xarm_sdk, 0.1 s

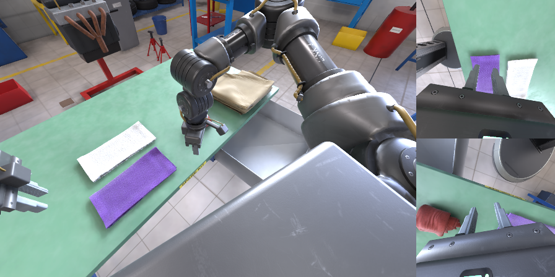R 407 -162 881, -1 3 -100, -77 64 3, 39. L 386 241 1001, 0 0 -100, 100 0 0, 28. Base. Head -30 54. Camera 113 -36 1365, 51 -30 -81, -50 -87 0
right.set_servo_cartesian([406.9, -161.8, 881.2, 178.5, 0.8, -129.9])
right.set_gripper_position(299)
left.set_servo_cartesian([386.3, 240.7, 1000.6, -179.9, -0.1, 89.8])
left.set_gripper_position(215)
base.move(0.0, 0.0, 0.0)
head.move(-30.1, 54.0)

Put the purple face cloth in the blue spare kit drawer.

right.set_servo_cartesian([426.1, -121.1, 879.1, 177.4, 1.1, -139.5])
left.set_servo_cartesian([386.5, 240.1, 1000.9, -179.9, 0.0, 89.8])
